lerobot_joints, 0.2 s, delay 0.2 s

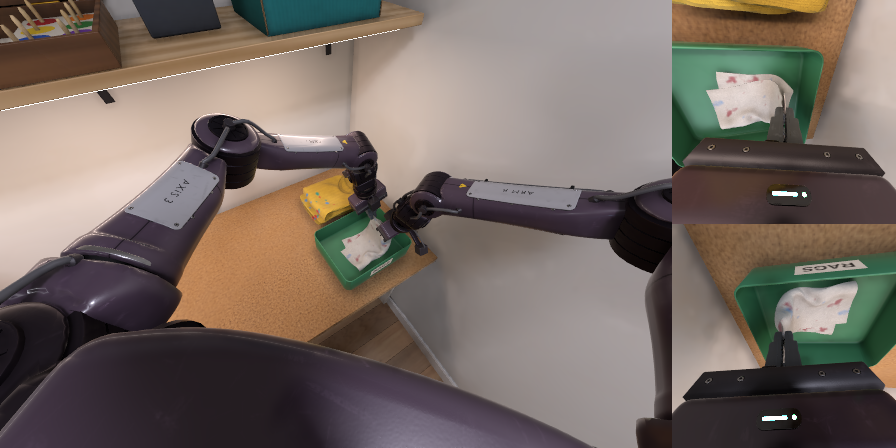R joints 92 21 -118 89 -47 -12 110, 559 -40 129, 33 15 -93, -70 70 -13, 3. L joints 88 11 -114 60 -51 14 10, 615 22 130, 11 -25 -96, 69 -68 26, 2. Torso joints 807. Base. Camera 129 18 728, 57 15 -81, 26 -97 0
{"right_j1.pos": 91.9, "right_j2.pos": 21.0, "right_j3.pos": -117.8, "right_j4.pos": 88.9, "right_j5.pos": -47.0, "right_j6.pos": -12.4, "right_j7.pos": 109.9, "right_grip.pos": 3, "left_j1.pos": 88.0, "left_j2.pos": 10.8, "left_j3.pos": -114.4, "left_j4.pos": 59.7, "left_j5.pos": -51.2, "left_j6.pos": 13.8, "left_j7.pos": 9.6, "left_grip.pos": 2, "t1.pos": 806.7, "forward.pos": 0.0, "left.pos": 0.0, "turn_left.pos": 0.0}

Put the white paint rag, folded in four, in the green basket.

{"right_j1.pos": 89.5, "right_j2.pos": 18.3, "right_j3.pos": -116.5, "right_j4.pos": 91.2, "right_j5.pos": -48.3, "right_j6.pos": -15.3, "right_j7.pos": 114.1, "right_grip.pos": 5, "left_j1.pos": 89.2, "left_j2.pos": 15.5, "left_j3.pos": -116.7, "left_j4.pos": 67.6, "left_j5.pos": -51.9, "left_j6.pos": 13.2, "left_j7.pos": 11.4, "left_grip.pos": 0, "t1.pos": 805.9, "forward.pos": -0.1, "left.pos": 0.0, "turn_left.pos": 0.0}
